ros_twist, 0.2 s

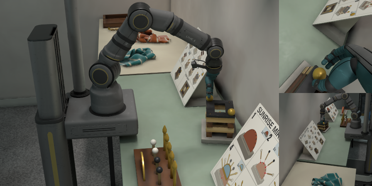R 478 7 145, -8 -33 -94, 23 91 -34, 36, tips 13 15 104, 17 63 105, 3 64 105. Base. Camera 100 -1430 836, 6 91 -42, 100 -8 -3

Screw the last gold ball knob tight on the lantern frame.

twist: {linear: {x: -0.007, y: -0.001, z: 0.001}, angular: {x: -0.02, y: 0.02, z: 1.87}}
gripper: {position: 0.036}
thumb: {thumb_x: 0.000, thumb_y: 0.000, thumb_z: 0.000}
index: {index_x: 0.000, index_y: 0.000, index_z: 0.000}
middle: {middle_x: 0.000, middle_y: 0.000, middle_z: 0.000}
cmd_vel: {linear: {x: 0.000, y: 0.000}, angular: {z: 0.00}}
